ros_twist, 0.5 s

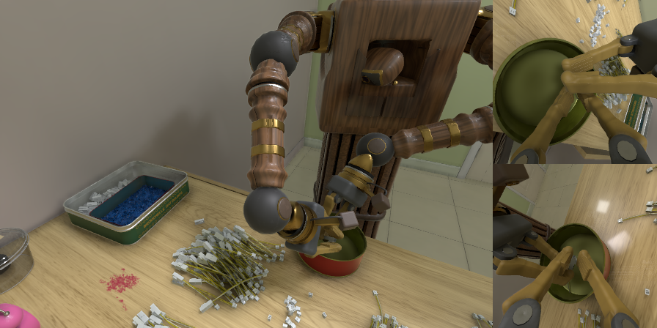R 501 -152 815, -43 62 -66, 74 -18 -65, 8. L 473 -171 804, 47 -46 -75, 45 -61 65, 6. Camera 887 -258 1204, -85 -15 -50, -17 99 -1

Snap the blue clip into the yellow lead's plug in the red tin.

right_twist: {linear: {x: -0.001, y: 0.000, z: 0.001}, angular: {x: 0.00, y: 0.00, z: 0.00}}
right_gripper: {position: 0.000}
left_twist: {linear: {x: -0.001, y: -0.001, z: -0.001}, angular: {x: 0.00, y: 0.00, z: -0.01}}
left_gripper: {position: 0.021}
